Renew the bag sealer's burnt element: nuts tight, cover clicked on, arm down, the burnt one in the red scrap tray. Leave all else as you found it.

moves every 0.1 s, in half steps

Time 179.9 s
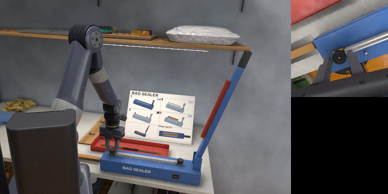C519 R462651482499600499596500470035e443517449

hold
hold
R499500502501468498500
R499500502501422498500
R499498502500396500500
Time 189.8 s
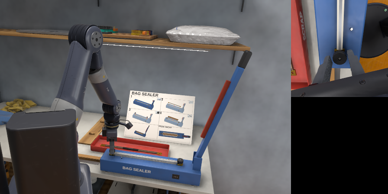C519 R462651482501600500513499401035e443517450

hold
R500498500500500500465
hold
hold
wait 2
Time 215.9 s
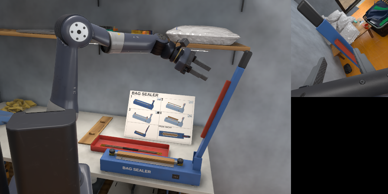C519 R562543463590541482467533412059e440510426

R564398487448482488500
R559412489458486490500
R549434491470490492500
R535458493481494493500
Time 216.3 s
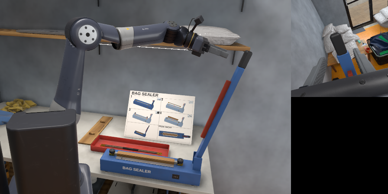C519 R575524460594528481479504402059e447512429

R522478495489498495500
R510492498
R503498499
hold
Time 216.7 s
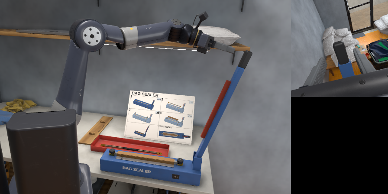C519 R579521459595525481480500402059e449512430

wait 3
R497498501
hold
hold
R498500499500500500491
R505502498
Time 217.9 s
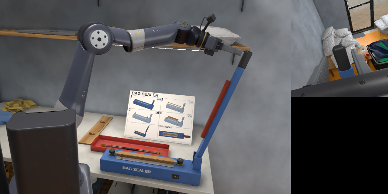C519 R587523458595525481480500402050e455515431

R546510492500498500500
R543510490
R540510491
R532508493
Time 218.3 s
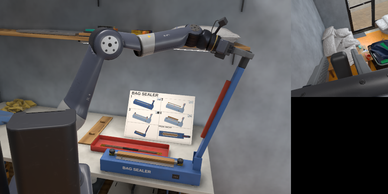C519 R597526456595526481481500402050e463518433

R521504494
R508502497
hold
hold
R497498501500500500495
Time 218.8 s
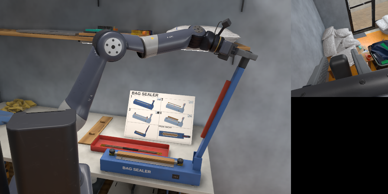C519 R599526455595525481481500402050e466520433

hold
R497498501500500500495
hold
R498498499500500500495
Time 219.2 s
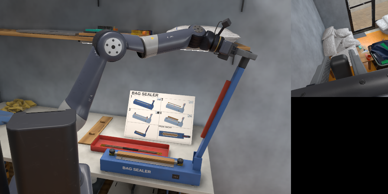C519 R599526455595525481481500402041e466520433

hold
R498500499500500500495
hold
R497500501500500500495
hold
R496498500
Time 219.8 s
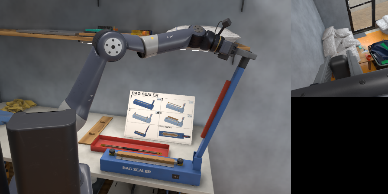C519 R599526455595526481481500402032e466520433

R486496502
R472492506
R448488510
R424484514
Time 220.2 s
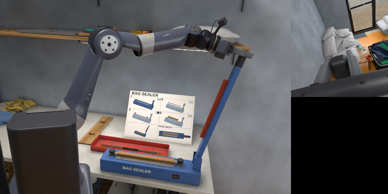C519 R594525456595525482481500402031e461517432

R399484520
R382486522
R375492523
R374498525
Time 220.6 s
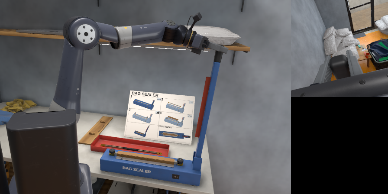C519 R570522461595524482481500402032e442510427

R374506525
R377512524
R378520522
R379526523500502504500
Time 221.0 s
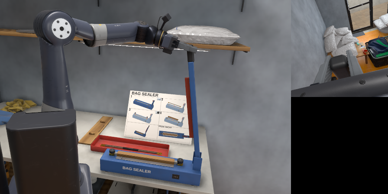C519 R543524466595524482481500402032e426508418

R382532522
R382540522
R387546522
R387552521
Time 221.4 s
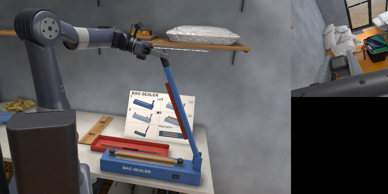C519 R517533471595524482481500402032e420508409

R392558521501502507500
R395566520502502510500
R399572520501502512500
R402578519501502512500
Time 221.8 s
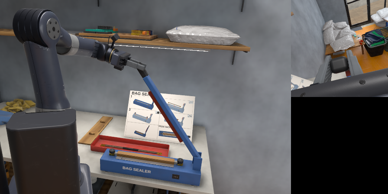C519 R494547476595527482481500402032e422508407

R407586517501502512500
R412590517501502512500
R417596515500502513500
R422598513500502513500
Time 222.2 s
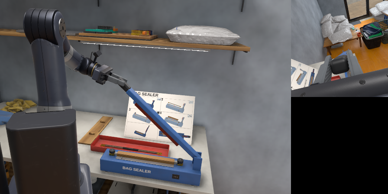C519 R475566480593532482481500402031e424508415

R427606513500502513500
R432608511502502514500
R437612509502502514500
R445616508500502513500
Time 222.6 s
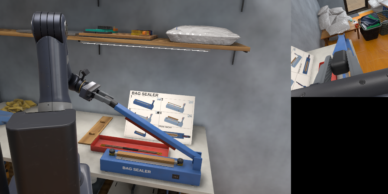C519 R459589482591537483481501402032e420509432

R449620508501502512500
R457622506501502512500
R462624504500502513500
R470622503502502514500
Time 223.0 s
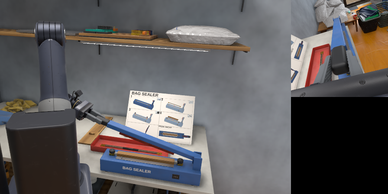C519 R450615484589542483481500402032e410517454

R477618502500502513500
R484606501501502512500
R490584497
R495564497500502509500
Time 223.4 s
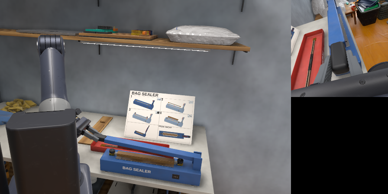C519 R446638485587546484481500402032e403530471

R497540496
R499524497
R499512497
hold
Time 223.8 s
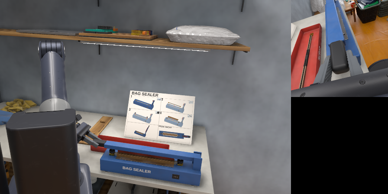C519 R446644485587547484481500402032e402534475

hold
R499502497500502504500
R499506497
R499508497
R499510497
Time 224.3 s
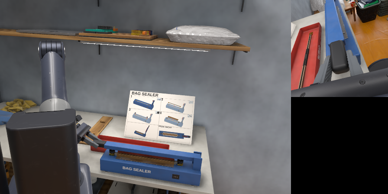C519 R446645485586548484481500402032e401534476

R499512497500502504500
R499500497499502502500
hold
hold
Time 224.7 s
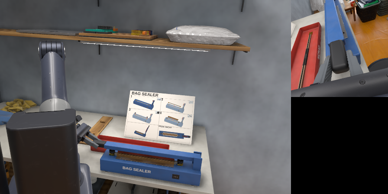C519 R445645485586548484481500402032e401534476

hold
hold
hold
R501500498500500500500
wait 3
R501498498500500500538
hold
hold
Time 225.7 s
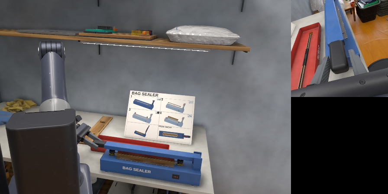C519 R445645485586548484481500402045e401534476

hold
hold
hold
R498498499
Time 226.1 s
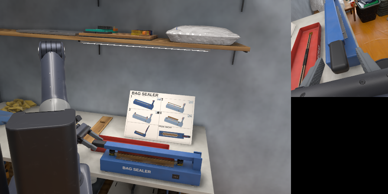C519 R445645485586548484481500402070e401534476

R491494500501502503500
R481488502500502504500
R473484505
R468480507
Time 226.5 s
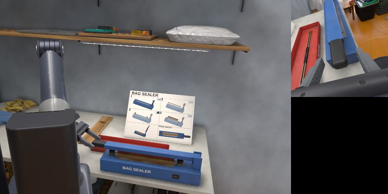C519 R441642486585550483480500402070e400532473

R468480507
R467478504
R466470501
R465456494
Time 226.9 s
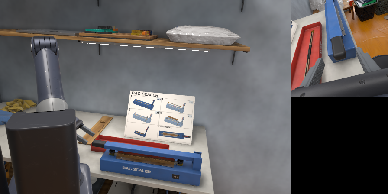C519 R434637487585550483480500402070e397529468

R466438483
R468422473
R476414468
R485420466499500497500
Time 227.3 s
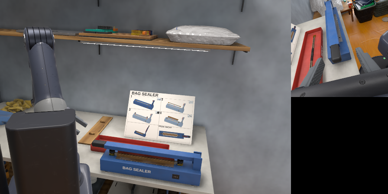C519 R426621482585550483481500402070e400520453

R498436468
R507456472
R513478482
R513496491
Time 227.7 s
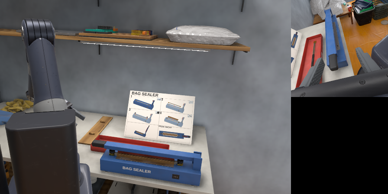C519 R427611476586549483481500402070e404514444

hold
R504500500
hold
hold
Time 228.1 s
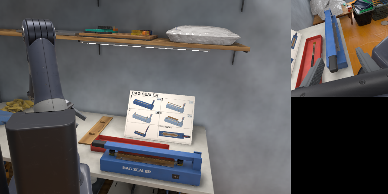C519 R428611476586549483481500402070e405514444

R501500498
hold
R504500497
hold
hold
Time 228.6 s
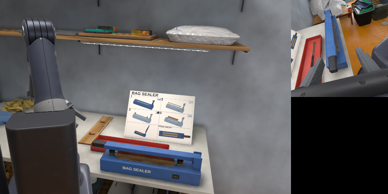C519 R428611475586549483481500402070e405514443

hold
hold
hold
hold
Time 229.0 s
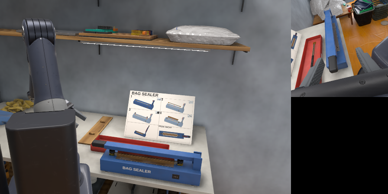C519 R428611475586549483481500402070e405514443

hold
hold
hold
hold
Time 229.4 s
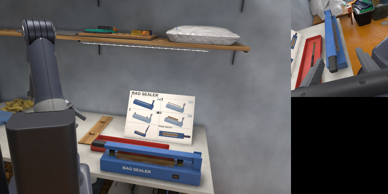C519 R428611475586549483481500402070e405514443

done
